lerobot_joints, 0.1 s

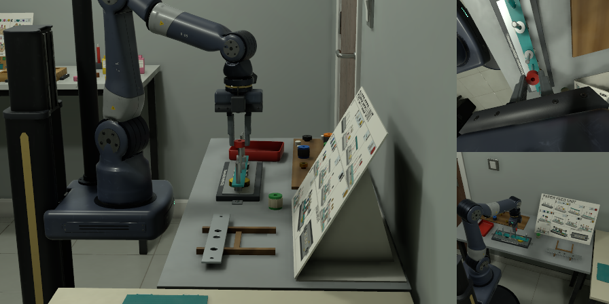R joints 23 8 98 0 74 68, 371 -130 116, 0 0 -100, 100 -1 0, 25. Torso joints 340. Base. Camera 464 -1880 570, -7 96 -27, 100 6 -2
{"j1.pos": 22.6, "j2.pos": 8.1, "j3.pos": 97.8, "j4.pos": -0.2, "j5.pos": 74.1, "j6.pos": 68.0, "grip.pos": 23, "t1.pos": 340.2, "forward.pos": 0.0, "left.pos": 0.0, "turn_left.pos": 0.0}

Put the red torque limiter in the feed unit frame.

{"j1.pos": 22.6, "j2.pos": 8.5, "j3.pos": 98.6, "j4.pos": -0.2, "j5.pos": 72.8, "j6.pos": 68.0, "grip.pos": 0, "t1.pos": 340.2, "forward.pos": 0.2, "left.pos": -0.1, "turn_left.pos": 0.0}
